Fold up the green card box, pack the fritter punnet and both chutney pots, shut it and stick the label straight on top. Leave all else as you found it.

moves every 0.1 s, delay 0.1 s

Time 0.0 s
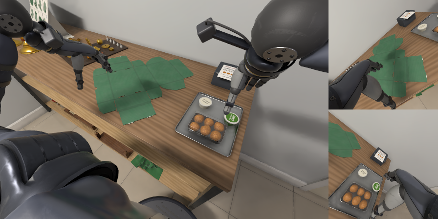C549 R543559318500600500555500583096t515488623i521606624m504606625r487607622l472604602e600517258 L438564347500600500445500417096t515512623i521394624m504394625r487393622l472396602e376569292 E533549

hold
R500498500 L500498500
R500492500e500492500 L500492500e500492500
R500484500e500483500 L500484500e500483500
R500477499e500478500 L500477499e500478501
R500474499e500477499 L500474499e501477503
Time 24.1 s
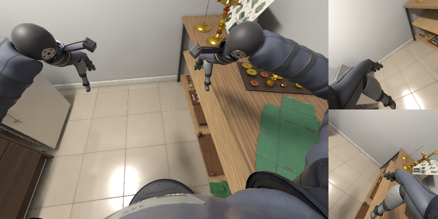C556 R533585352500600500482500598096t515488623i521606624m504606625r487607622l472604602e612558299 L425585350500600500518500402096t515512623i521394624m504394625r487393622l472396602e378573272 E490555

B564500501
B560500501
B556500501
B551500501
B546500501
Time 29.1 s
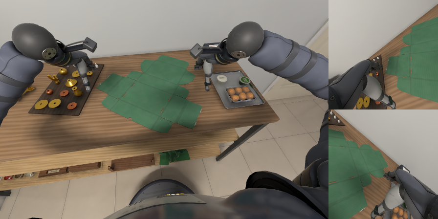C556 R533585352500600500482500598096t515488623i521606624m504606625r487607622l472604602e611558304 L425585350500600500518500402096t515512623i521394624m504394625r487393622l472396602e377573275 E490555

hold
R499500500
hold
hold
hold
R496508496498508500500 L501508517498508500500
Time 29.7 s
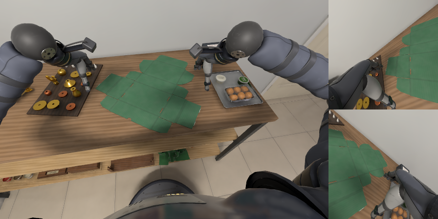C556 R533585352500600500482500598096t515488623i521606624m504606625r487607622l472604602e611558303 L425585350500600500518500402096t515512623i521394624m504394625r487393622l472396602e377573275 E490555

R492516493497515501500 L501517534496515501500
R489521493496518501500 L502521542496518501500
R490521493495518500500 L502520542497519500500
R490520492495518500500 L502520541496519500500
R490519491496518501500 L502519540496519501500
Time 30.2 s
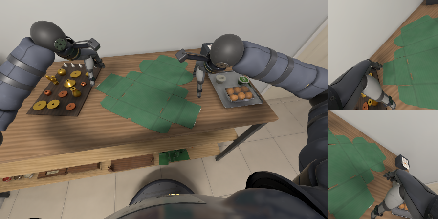C556 R529593348499600494507506600096t515488623i521606624m504606625r487607622l472604602e605563309 L425593366499600494493494400096t515512623i521394624m504394625r487393622l472396602e383573282 E490555

R490519492496519501500e482503513 L503520541497519501500
R491521493496518500500e485494513 L503521540497518500500
R494526497497514500500e488496509 L503527535498514500500
R497533500498510500500e494506503 L504534528499510501500
R500542503498506500500 L504542519500506501500
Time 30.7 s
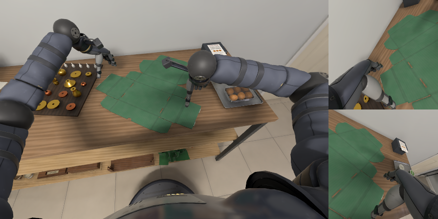C556 R524605345495599488538513592096t515488623i521606624m504606625r487607622l472604602e596565315 L426605387495599487462487408096t515512623i521394624m504394625r487393622l472396602e399570296 E490555

R502546505 L503545511
R502531503 L501532504
hold
L500500499
hold
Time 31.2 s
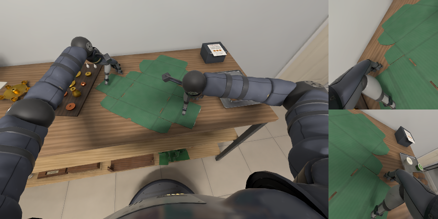C556 R524622346494599487543514589096t515488623i521606624m504606625r487607622l472604602e595571313 L427622392494599487457486411096t515512623i521394624m504394625r487393622l472396602e407574299 E490555

hold
hold
R500501500 L500501500
R500503499 L500503499
R500505499 L500505499
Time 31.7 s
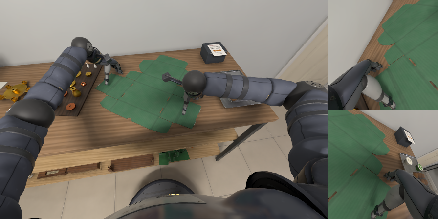C556 R524622346494599487543514589096t515488623i521606624m504606625r487607622l472604602e595571314 L428622392494599488457486411096t515512623i521394624m504394625r487393622l472396602e407574299 E490555

R500506500 L500506500
R499507499 L499507500
R500500500 L500500501
hold
hold
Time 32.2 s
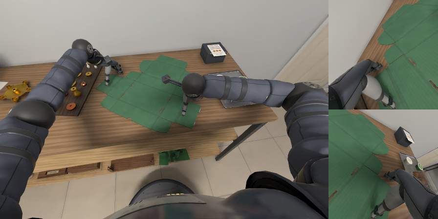C555 R524623346495599488543513589096t515488623i521606624m504607625r487607622l472604602e595572314 L428623393494599489457487410096t515512623i521394624m504394625r487393622l472396602e407575300 E490555

hold
L500501499m500499500
hold
R499501499 L500501499
R497501494500500501500 L498501493
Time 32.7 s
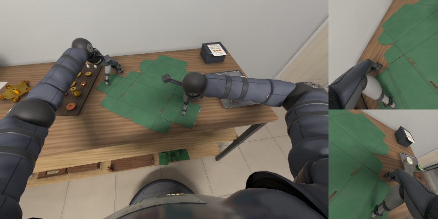C556 R524623346494599487543514589096t515488623i521606624m504607625r487607622l472604602e595572314 L428623392494599488457487411096t515512623i521394624m504394625r487393622l472396602e407574299 E490555

R496502488500499501500 L495502486499500500500
R499502488500496501500m500498501 L494502478499497500500
R504502491499494500500m500497501 L495502471499494500500m500502501
R507501493499493500500m500496501 L496502468499493500500
R508501493499493500500 L497502467498493500500m500503501
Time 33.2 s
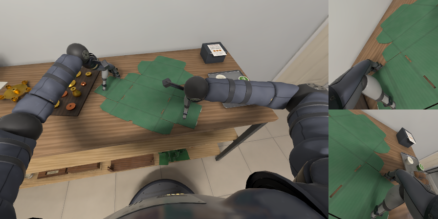C556 R524623342495599488537513592096t515488623i521606624m505609625r487607622l472604602e597572312 L426623382495599488462487408096t515512623i521394624m504391625r487393622l472396602e398579292 E490555

R507502493499493500500m499496501 L497502467498492500500m500504501
R507502494499492500500 L497502467498492500500
R506502494499492500500 L498502467499493500500m500505501
R506502494499493500500 L498502467499493500500i500501500
R506502493499493501500m499497501 L499502466498492500500m501505501
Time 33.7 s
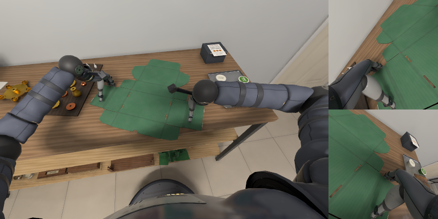C556 R528623339497599487524513596096t515488623i521606624m504607625r487607622l472604602e603570308 L425623365496599488475487404096t515512623i521394624m504392625r487393622l472396602e386585278 E490555

R506502493499493501500 L499502466498492500500e483500478
R505502494499492500500m499496501 L499502466498492500500
R504502494499492500500 L499502466498492500500
R504502494499493500500 L500502466498493499500
R504502493499493500500 L500502466498493500500
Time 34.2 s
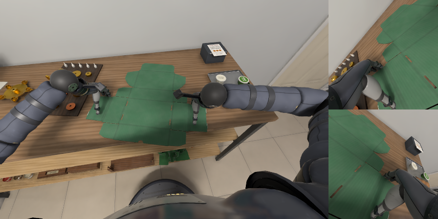C556 R530623336498599487510513599096t515488623i521606624m504607625r487607622l472604602e609568304 L424623347499599487489487401096t515512623i521395624m505394625r487393622l472396602e377586266 E490555

R503502493498493500500 L501502466498492500500
R503502494498493500500 L501502466498492500500m499504501
R502502494499492500500 L502502466499492500500
R502502493499492500500 L502502466499492500500
R501502493499492500500 L502502466498493500500
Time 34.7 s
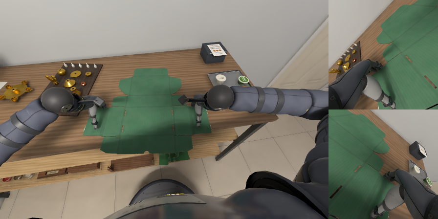C556 R532623333500599487497513599096t515488623i521606624m503607625r487607622l472604602e612567300 L425623329500599487503487401096t515512623i521395624m504394625r487393622l472396602e371585254 E490555

R501502493499492500500m501495501 L503502466498493500500
R501502494499493500500 L503502466498492499500
R500499494498493500500 L503500469498493499500
R499489498m501496501e502490501 L502489483498496500500m500503500
R499479504499498500500m501498500 L500479498
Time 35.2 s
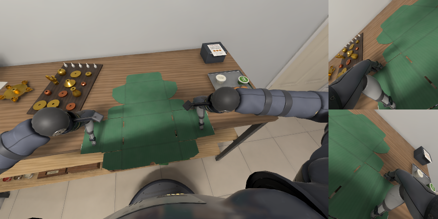C556 R532622330502599486484514598096t515488623i521606624m504603626r487607622l472604602e615565297 L427622312503599487515486402096t515512623i521395624m504396626r487393622l472396602e367584244 E490555

R499483505m500503499 L499483504m500498499
Rm500504499 Lm500497500
L500499500m500497500
hold
hold
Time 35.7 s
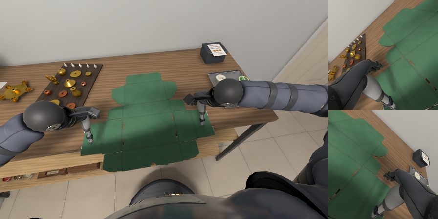C556 R532617331502599486483514598096t515488623i521606624m504606625r487607622l472604602e615562298 L427616313503599486516485402096t515512623i521395624m504394626r487393622l472396602e367582246 E490555

R500500502 L500500501 B499500500
R500500503 L500500503 B497500500
R499500505 L499500505 B495500500
R499500506 L499500506 B493500500
R499499508 L499500508 B491500500
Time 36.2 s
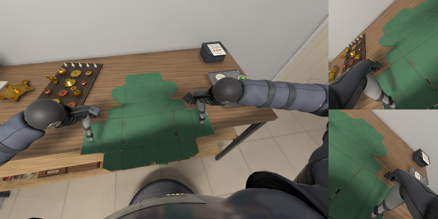C556 R532617333502599486483514597096t515488623i521606624m504606625r487607622l472604602e615562299 L426616315502599486516485402096t515512623i521395624m504394626r487393622l472396602e368582247 E490555

R498499510 L498500510 B490500500
R498500512 L498500512 B489500500
R497500513 L497500513 B487500500
R497500514 L497500514 B485500499
R498500514 L498500514 B485500499
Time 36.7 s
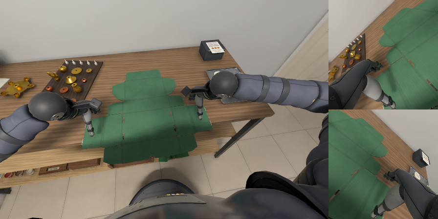C556 R530617339502599486483514597096t515488623i521606624m504606625r487607622l472604602e613562301 L425617321503599485516485402096t515512623i521395624m504394626r487393622l472396602e369584250 E490555

R498500515 L498499515 B485500500
R497500516 L497500516 B484500500
R497500516 L497500516 B484500500
R497499515 L497500515 B484500500
R497500515 L498499515 B484500500
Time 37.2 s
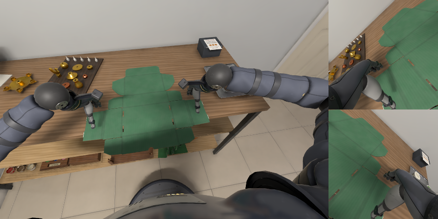C556 R529617347502599486483514597096t515488623i521606624m504606625r487607622l472604602e610563305 L424616329503599485516485402096t515512623i521395624m504394626r487393622l472396602e371585256 E490555

R498500515 L498500515 B485500500
R498500513 L498500514e502498508 B487500500
R498500512 L497500512 B488500500
R498500511 L497500511 B489500500
R498500509 L499500509 B490500499
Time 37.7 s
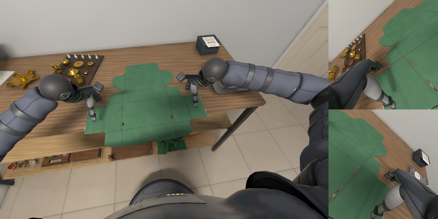C556 R528617355502599486483514597096t515488623i521606624m504606625r487607622l472604602e607563307 L422617336502599485516485402096t515512623i521395624m504394626r487393622l472396602e373585260 E490555

R499500507 L499500507 B492500499
R499500506 L499500505 B494500500
R499500504 L499500504 B496500500
hold
hold
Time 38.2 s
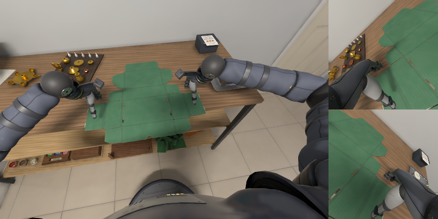C556 R527617358502599486483514597096t515488623i521606624m504606625r487607622l472604602e605564308 L422617340503599486516485402096t515512623i521395624m504394626r487393622l472396602e375585262 E490555

R503485513 L517498495501500500500
R505473525499501502500 L533497490503500501500
R504478522496503508500 L542499487504500501500
R502492512493504513500 L545501487504500501500
R502497508492505515500 L546501486504500500500
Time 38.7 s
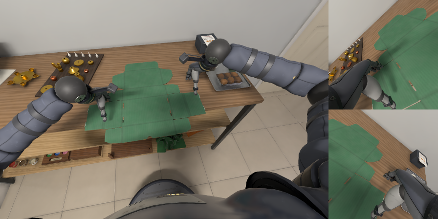C556 R528609365494598482484517597096t515488623i521606624m504606625r487607622l472604602e605561309 L436616336502599490516490402096t515512623i521395624m504394625r487393622l472396602e379588265 E490555

R502498508492506515500 L545502486504500500500
R501498508493506515500 L545503486503500501500
R500498507493506516500 L545502487503500501500
R500499507492506516500 L545502487504499501500e532511520
R501499507492506515500 L542504487504500501500
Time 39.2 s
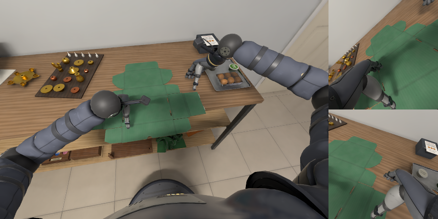C556 R527607369464588470488527595096t515488623i521606624m504606625r487607622l472604602e608563306 L460617329500600497517497401096t515512623i521395624m504394625r487393622l472396602e393597275 E490555

R501499507492505515500 L526513491505500501500
R500498507492505515500 L509523495507500501500
R499498507492506515500 L500519497509500501500
R499499507493506515500 L498508498510500501500
R500499507493506516500 L500502498510500501500
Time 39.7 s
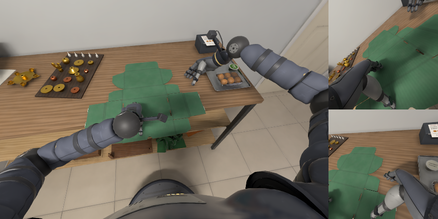C556 R526606373438569463488539592096t515488623i521606624m504606625r487607622l472604602e609567304 L469624326498599510517511402096t515513623i521395624m504394625r487393622l472396602e400602275 E490555

R501500507492506516500e500508497 L501503497510500502500
R500500507492506515500e499508498 L500504497510500502500
R499500506492505515500e498509498 L500503498510500502500
R499499506492505515500 L500503498511500502500
R500500506492506515500 L500503497511500502500
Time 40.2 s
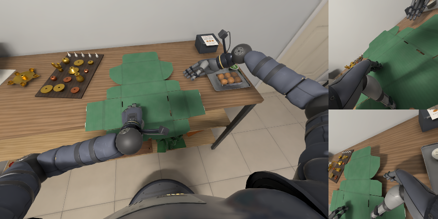C556 R526605377418542462485548586096t515488623i521606624m504606625r487607622l472604602e608572303 L469625325495596529517529406096t515513623i521395624m504394625r487393622l472396602e399604272 E490555

R499500507492506515500 L500504497510501502500t500499500
R499500507492506515500 L500503498510501501500t499499500e497501496
R498500506492506516500 L500504499510500501500
R498500505492506516500 L500503499510500502500
R499500505492505515500 L500502499506500501500
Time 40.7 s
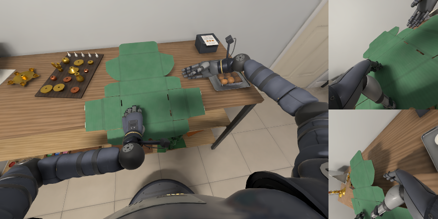C556 R525603380406511468479556580096t515488623i521606624m504606625r487607622l472604602e606579301 L469626325492588547515547413096t515513623i521395624m504394625r487393622l472396602e397605268 E490555

R498500505493505514500 Lt500498501
R498500504496503509500
hold
hold
hold
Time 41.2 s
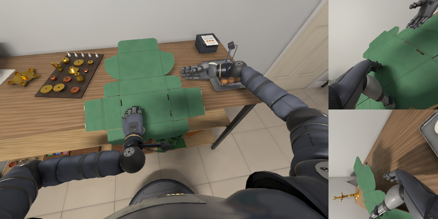C556 R524602382404493473474558577096t515488623i521606624m504606625r487607622l472604602e603585300 L469627325492586550515550415096t515512623i521395624m504394625r487393622l472396602e397606267 E490555

R484501498499496503500
R467502497499492506500
R459503497499489508500e469510518
R460503497499489508500
R461502497499489507500 Lt499499500
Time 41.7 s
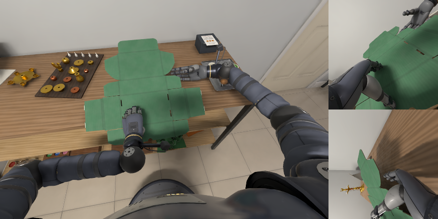C556 R511603381409484462460556572096t515488623i521606624m504606625r487607622l472604602e595589305 L469627325492587549515550415096t515512623i521395624m504394625r487393622l472396602e397606267 E490555

R464502496499490506500 L500501500
R477501498499494504500 L499502503495500499500
R491501499 L499503505489500498500
R500500500 L500500504486500498500
R502499498502500500500 L500500503486500498500
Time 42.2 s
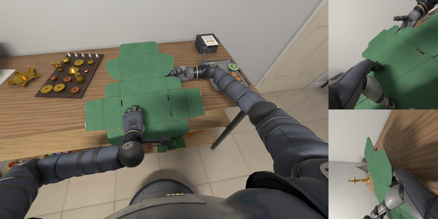C556 R499603379416476452447554566096t515488623i521606624m504606625r487607622l472604602e581592312 L469627326494591541516541410096t514513623i521395624m503394625r487393622l472396602e397606268 E490555

R504494488511498503500 L499500504485500498500e502494510
R506488476520496506500 L499500504484500498500t501499500e502493511
R507488472525494507500i500497501 L499502504482500497500m501499501e503494510
R507492473526492506500 L499505504480500497500t501501500
R506498475525490506500i500494502 L498507505480500497500
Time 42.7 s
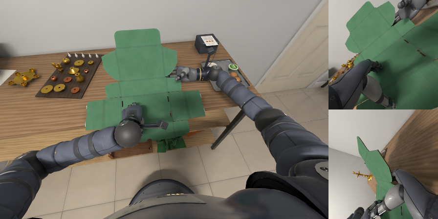C555 R502600369421486441440528575096t515488623i521609623m504606625r487607622l472604602e585595307 L469625326497599516517517403096t515511623i521395624m503395624r487393622l472396602e398603274 E490555

R507500477524489506500i501494502 L498507504480501497500
R507501477524489506500 L499507503486501497500m501498502
R507503478524488505500e501501499 Lm501497502
R506506482524487503500i501496502e498498504 Lm502496502
R506509486524487501500e496496506
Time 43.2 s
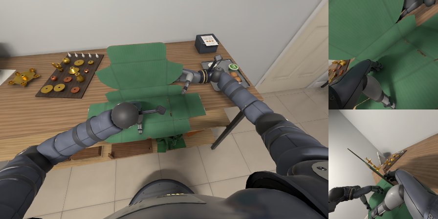C555 R506601356435511425424489564096t515488623i521606624m504607625r487607622l472604602e586597304 L469624327501600499517499401096t515512623i521395624m504395625r487393622l472396602e400601278 E490555

R505512487524487500500e495496506 Lm502495501
R505513488524487499500e497496506
R504513491524488498500e499494506
R503513494525489497500 Lm502494501
R503513496525490496500
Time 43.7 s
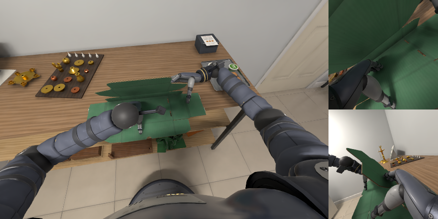C555 R509608349453546425412466534096t515488623i522605624m504607625r487607622l472604602e585595307 L469624327501600499517499402096t515512623i521395624m504395625r487393622l472396602e400601278 E490555

R502512497523491496500
R501509499514494497500 Lm502493500
Ri499498500
Lm502493500
R500502502498501499500i498497501
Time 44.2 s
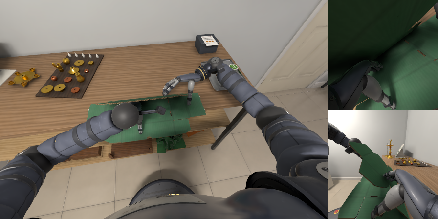C555 R511612348463568436408463515096t515488623i522606624m504606625r487607622l472604602e586593309 L469624327500600500517499402096t515512623i521395624m504395626r487393622l472396602e400601278 E490555

R499498505490504501500 Lm502493500
R499494508482508503500i498495501 Lm502492500
R498492510478510504500i499495501
R498491510477511504500
R498491510477511504500i500497501
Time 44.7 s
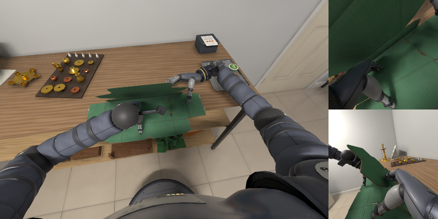C555 R510608350452548426413466534096t515488623i520603625m504606625r487607622l472604602e585594308 L469624327500600500517499402096t515512623i521395624m504395626r487393622l472396602e400601278 E490555

R499492511478511503500i500496501
R499494514479512501500i501496501e506502494 Lm502491499
R501495517479513500500i501496501e508500495
R502496519479513499500i501495501e509501494
R502496519479513498500i500495501
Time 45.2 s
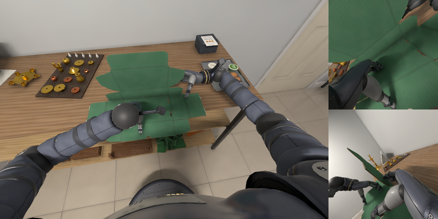C555 R509603356434516427425483564096t515488623i521599626m504606625r487607622l472604602e587597304 L469624327501600499517499402096t515512623i521395624m504391625r487393622l472396602e400601278 E490555

R501496518479513498500
R503496518479514498500i500496501 Lm501496501
R511497518480514497500
R521497518482515496500i500503500 Lm501497501
R530497517483516495500i500508499
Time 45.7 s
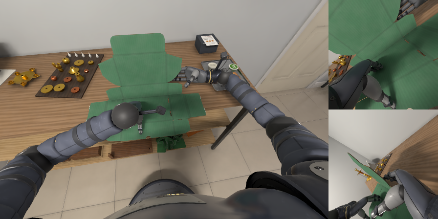C555 R512599366417495444444514581096t515488623i521594627m504606625r487607622l472604602e593596300 L469624327501600499517499401096t515512623i521395624m504391625r487393622l472396602e401601278 E490555

R534497516484516494500i500510498e532481485 Lm501498501
R522499511490510496500i500507498
R507500505 Lm501499501
Ri500502499 Lm501499501
Lm501500501
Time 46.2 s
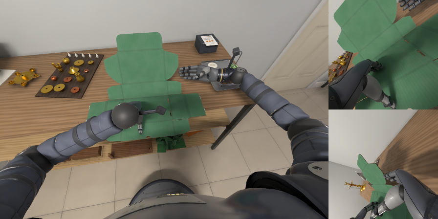C555 R523598372408492461461533586096t515488623i521605624m504606625r487607622l472604602e604590295 L469624327501600499517499401096t515512623i521395624m504391625r487393622l472396602e400601278 E490555

hold
hold
R500502503 Lm501500501
R499503503 Lm501501501
hold
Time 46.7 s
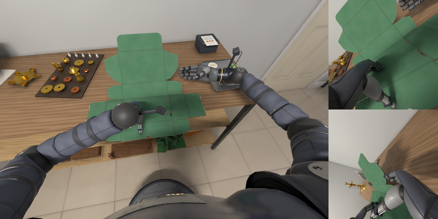C555 R523598372408492461460533586096t515488623i521602626m504606625r487607622l472604602e604590295 L469624327501600499517499401096t515512623i521395624m504392625r487393622l472396602e400601278 E490555

R500502502 Lm500501502
Lm500501502
Lm500502502
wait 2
R499497501e501495500 L499507499m501503502e500496499
R499491501e501489500 L499500499e500490499
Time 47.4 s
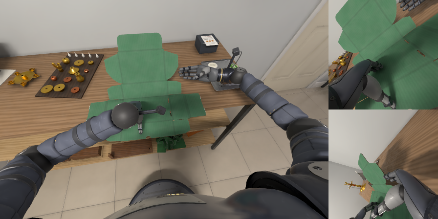C555 R523598372408492461460533586096t515488623i521602626m504606625r487607622l472604602e604590295 L469624327501600500517499401096t515512623i521395624m504392625r487393622l472396602e400601278 E490555

R500484502e500483500 L499492499e500484499
R500479501e500480500 L500482499m500504501e501480500
R500473499e501477500 L500473499498500500500m499500499e502477503
R500475499e501477499 L500475499e501478502
R500479500e500479500 L500479500e500479500
